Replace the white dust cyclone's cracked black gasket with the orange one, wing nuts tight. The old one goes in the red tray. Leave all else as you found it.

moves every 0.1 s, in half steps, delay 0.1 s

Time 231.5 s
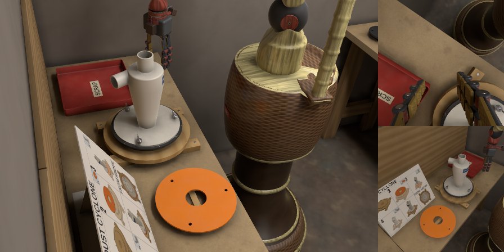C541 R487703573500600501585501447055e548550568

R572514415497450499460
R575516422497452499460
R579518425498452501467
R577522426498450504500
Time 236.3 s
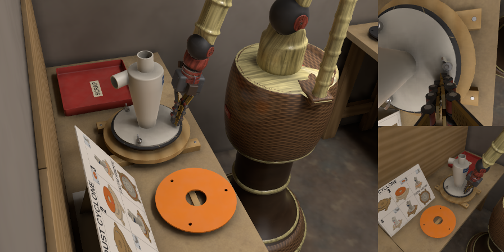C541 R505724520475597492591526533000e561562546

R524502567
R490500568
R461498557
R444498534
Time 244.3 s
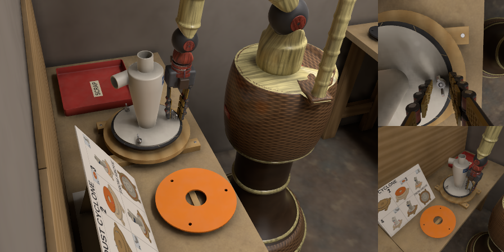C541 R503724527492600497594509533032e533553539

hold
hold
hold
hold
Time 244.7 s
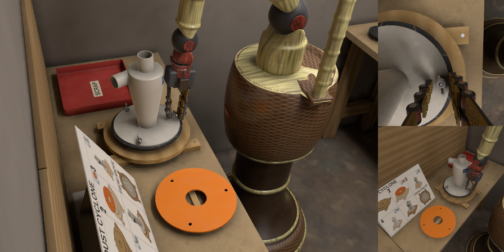C541 R503724527492600497594509533028e533553539

hold
hold
hold
hold
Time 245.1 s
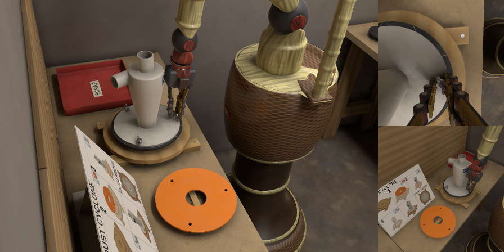C541 R503724527492600497594509533015e533553539

hold
R501498502500498500500
R501498502501488502500
R501498502501478502500
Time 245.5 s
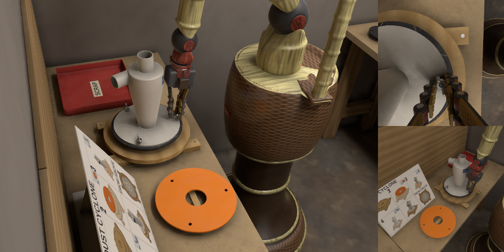C541 R503724527492600497594509534015e533553539

R501496502503472501500
R501496502503470501500
R501494502501472502500
R501492502501476502500
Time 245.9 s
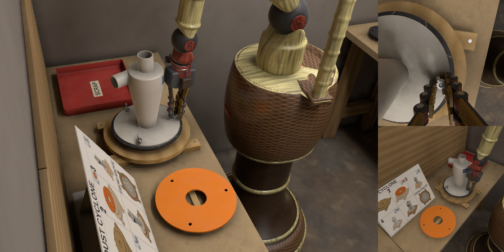C541 R503724527492600497584508553015e533553539

R501492502500486500500
R501494502500496500500
hold
hold
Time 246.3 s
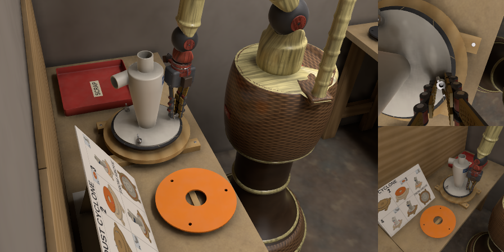C541 R503723527492600497579509560015e534553539

R501490502
R501480502
R505468504
R514462508
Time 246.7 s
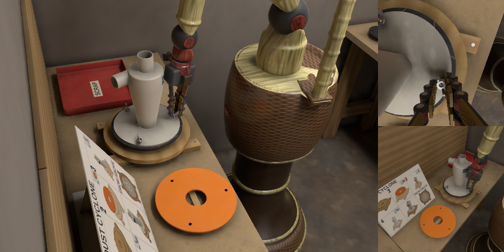C541 R503720527492600497579509560015e536551540

R533470530499504498500
R543486556501508497500
R526506582501516495500
R499518599501522493500
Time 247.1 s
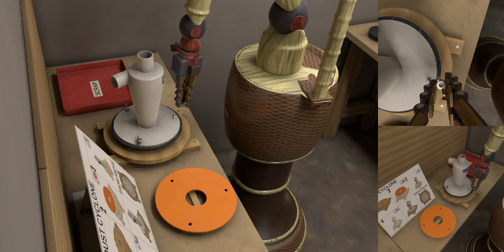C541 R510716535492600497582508557015e543546545

R483524607502524492500
R482530609502524492500
R486544600503524494500
R489558587504520495500
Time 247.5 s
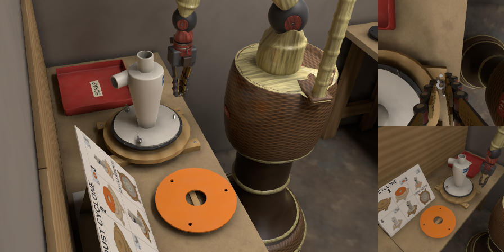C541 R506722557498600497591503542015e534550558

R495574556505512497500
R498580524
R501566506501502502500
R503542501
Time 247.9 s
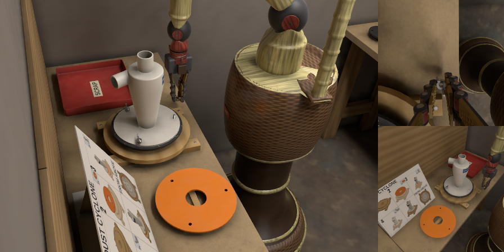C541 R505738567501600500594499534015e518563566

R504524500
R503516501
R500508500500500500500
Re529508495
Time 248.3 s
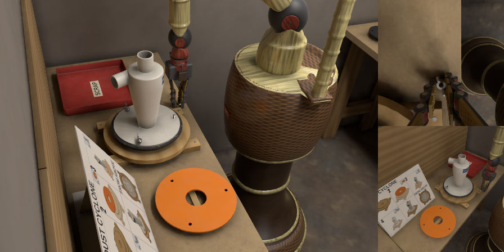C541 R505743567500600500594500534015e511569567

Re547508494
Re545508495
hold
hold
R503498501500500500515
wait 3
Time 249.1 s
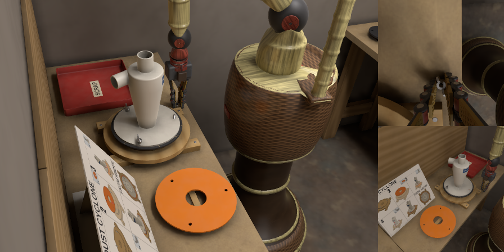C541 R505743567500600500594500534015e511570567

hold
hold
R502498499
hold
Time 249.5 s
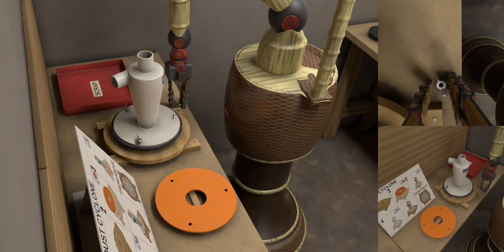C541 R505743567500600500594500534030e511570567

hold
hold
R503476501
R500448500
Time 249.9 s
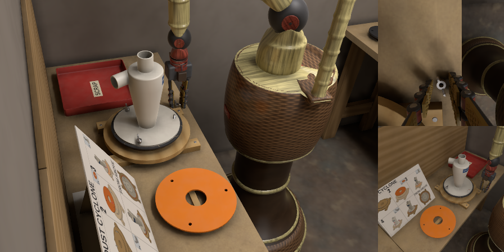C541 R505743567501600500594500534030e511570567

R497420499501502502500
R489406497500506500492
R457416490499520498500
R424440484499536498483
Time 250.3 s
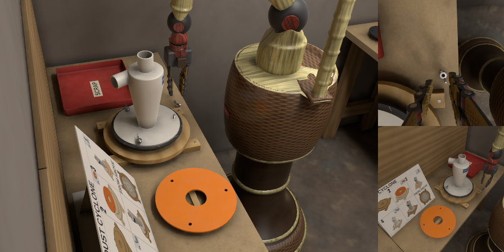C541 R503726567500600500595500530030e525557566

R401464480499546498500
R393476478500548500483
R394482475497550499500
R400482470496550498491
